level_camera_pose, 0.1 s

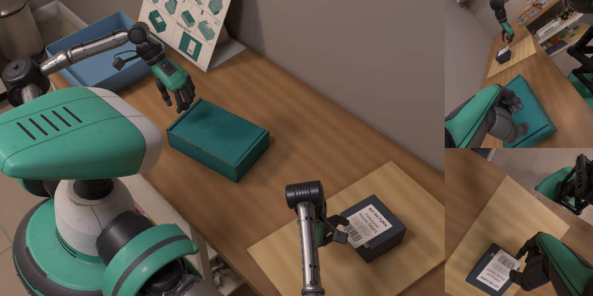R 203 1018 612, 71 57 42, -49 82 -29, 13, tips 15 27 124, 15 66 125, 6 44 74, -10 40 66, -21 39 60. L -198 989 1012, 0 100 -1, -78 0 62, 26, tips 15 -26 124, 21 -67 125, 4 -67 125, -13 -68 122, -27 -70 110. Base. Camera 1157, -5 76 65, 100 6 0
R551755403571557542451582471013t500500500i500500500m500500500r500500500l500500500 L450747503500600499422500562026t500500500i500500500m500500500r500500500l500500500 B500500500

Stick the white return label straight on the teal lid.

R552759404571557542451582471012i499500500 Lr500501500
